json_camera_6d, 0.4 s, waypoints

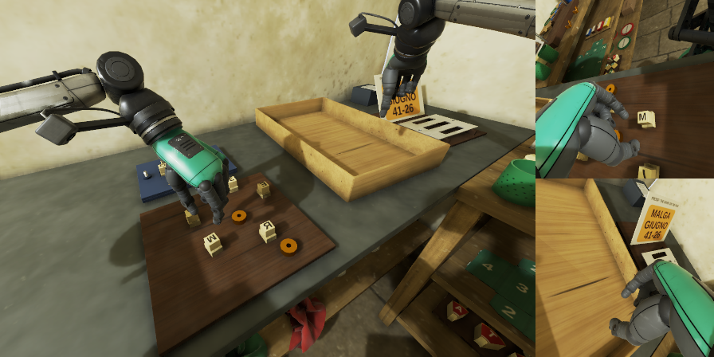R 289 -174 515, 4 82 58, 44 -53 72, 20, tips 16 22 124, 15 71 126, 7 43 74, -10 41 66, -22 39 60. L -107 59 353, 1 80 59, -90 -25 35, 20, tips 15 -23 125, 15 -72 126, 6 -44 74, -10 -40 66, -21 -39 60. Base. Head 3 14. Camera 329, -2 -81 -59
{"right": {"position": [0.289, -0.174, 0.515], "rotation": [-0.896, -0.229, 0.380, 0.442, -0.530, 0.724], "gripper": 0.020, "thumb": [0.016, 0.022, 0.124], "index": [0.015, 0.071, 0.126], "middle": [0.007, 0.043, 0.074], "ring": [-0.010, 0.041, 0.066], "little": [-0.022, 0.039, 0.060]}, "left": {"position": [-0.107, 0.059, 0.353], "rotation": [-0.431, 0.541, -0.722, -0.902, -0.246, 0.355], "gripper": 0.020, "thumb": [0.015, -0.023, 0.125], "index": [0.015, -0.072, 0.126], "middle": [0.006, -0.044, 0.074], "ring": [-0.010, -0.040, 0.066], "little": [-0.021, -0.039, 0.060]}, "base": [0.000, 0.000, 0.000], "head": [0.050, 0.248]}

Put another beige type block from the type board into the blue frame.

{"right": {"position": [0.289, -0.174, 0.515], "rotation": [-0.896, -0.229, 0.379, 0.442, -0.530, 0.724], "gripper": 0.020, "thumb": [0.016, 0.022, 0.124], "index": [0.015, 0.071, 0.126], "middle": [0.007, 0.043, 0.074], "ring": [-0.010, 0.041, 0.066], "little": [-0.021, 0.039, 0.060]}, "left": {"position": [-0.095, 0.081, 0.338], "rotation": [-0.759, 0.391, -0.520, -0.650, -0.434, 0.623], "gripper": 0.020, "thumb": [0.015, -0.022, 0.125], "index": [0.015, -0.072, 0.126], "middle": [0.006, -0.044, 0.074], "ring": [-0.010, -0.040, 0.066], "little": [-0.021, -0.039, 0.060]}, "base": [0.000, 0.000, 0.000], "head": [0.049, 0.248]}
